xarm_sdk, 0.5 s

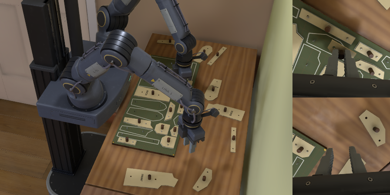R 508 -280 104, 0 0 -100, 65 -76 0, 30. L 412 72 75, 0 0 -100, 41 -91 0, 11. Base. Camera 612 -1298 1294, -19 71 -68, 97 26 0
right.set_servo_cartesian([508.4, -280.4, 103.7, 179.9, -0.1, 40.7])
right.set_gripper_position(231)
left.set_servo_cartesian([411.6, 71.6, 75.2, -179.8, -0.2, 24.2])
left.set_gripper_position(85)
base.move(0.0, 0.0, 0.0)

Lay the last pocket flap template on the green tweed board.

right.set_servo_cartesian([573.5, -335.3, 75.2, 179.8, -0.2, 22.8])
left.set_servo_cartesian([424.9, -59.6, 67.2, -180.0, 0.0, 25.6])
left.set_gripper_position(0)
base.move(-0.1, -0.3, 0.0)
